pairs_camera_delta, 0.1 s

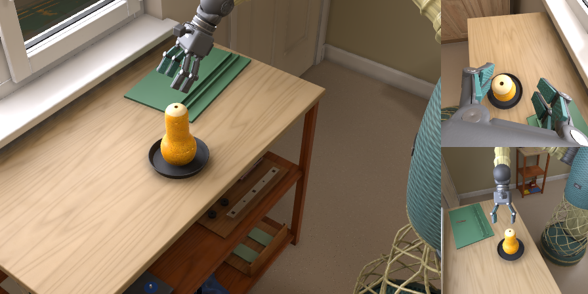R -124 -180 1578, -51 82 27, -45 -52 73, 84. Camera 1195, 0 -74 -67

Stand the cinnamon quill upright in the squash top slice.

position x=-4 y=-16 z=+55 rotation rx=+0.2 ry=+9.3 rz=+1.7
